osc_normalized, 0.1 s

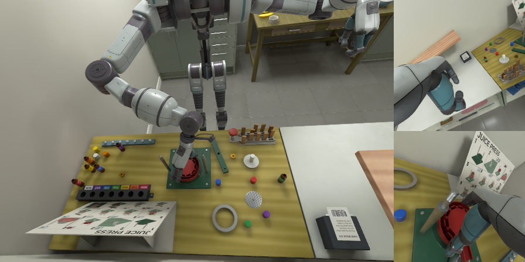R 712 -105 97, -4 -3 -100, 81 -59 -2, 119, tips 22 -17 151, 30 133 152, 6 131 155. L 383 572 421, 0 0 -100, -100 0 0, 12, tips 24 -35 133, 26 -81 135, 9 -54 93. Base. Camera 1045 53 899, -55 -12 -82, -2 99 -13

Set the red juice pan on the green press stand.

[0.000, 0.000, 0.000, 0.000, 0.000, 0.000, -1.00, 0.000, 0.000, 0.000, -0.001, 0.009, -0.007, -0.002, 0.007, 0.000, 0.000, 0.000, 0.000, 0.000, 0.000, 0.000, 0.80, 0.000, 0.000, 0.000, 0.000, 0.000, 0.000, 0.000, 0.000, 0.000, 0.000, 0.000, 0.000]
